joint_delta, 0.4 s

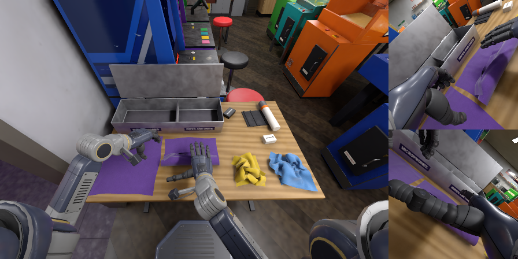R joints 2 -20 -44 114 -46 -52 41, 370 -5 57, 32 6 -95, 94 10 32, 96, tips 123 7 36, 26 141 100, 4 150 106, -18 145 97, -40 124 84. L joints 86 34 -91 119 46 -70 -8, 427 181 120, 9 -10 -99, -86 49 -13, 70, tips 15 -4 125, 21 -89 126, 4 -89 125, -13 -90 122, -28 -91 109. Torso joints 605. Base. Head 0 52. Camera 107 1 659, 61 0 -79, 0 -100 0

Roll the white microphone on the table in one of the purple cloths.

R518458427355183542814500t500500500i500500500m500500500l499501498 L593512456495568538390499t500500500i500500500m500500500r500501500l500500500 B500500500
